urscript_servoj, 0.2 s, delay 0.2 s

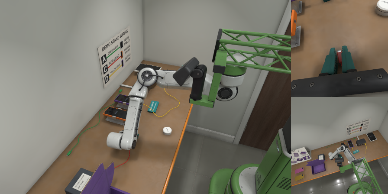R joints -7 95 -131 93 105 -100 10, 749 148 839, -10 -78 -62, -99 13 0, 16. Torso joints 391. Base. Camera 408 880 1740, 28 -74 -61, -94 -34 -1
servoj([-0.1177, 1.6640, -2.2918, 1.6205, 1.8380, -1.7393, 0.1718])
rq_move(213)
set_torso([0.391])
set_base([0.000, 0.000, 0.0000])

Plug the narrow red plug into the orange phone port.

servoj([-0.1135, 1.6735, -2.2865, 1.6308, 1.8429, -1.7434, 0.1739])
rq_move(255)
set_base([0.000, 0.000, 0.0004])
